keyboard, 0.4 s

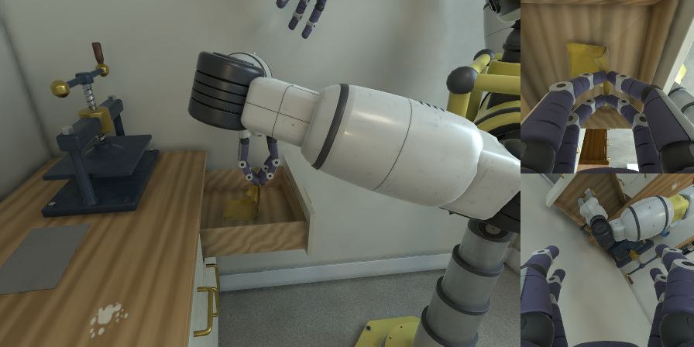R 87 -10 1030, -56 82 -9, -41 -37 -84, 202, tips 29 -117 235, 29 116 235, -29 116 235, -29 -116 235. L -11 519 979, 1 99 -10, 99 0 12, 0, tips 30 10 236, 29 -14 236, -29 -13 236, -29 10 236. Camera 1350, -1 46 89, 100 1 0

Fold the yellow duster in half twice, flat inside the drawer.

L> d20 f24 s4 i4 j1
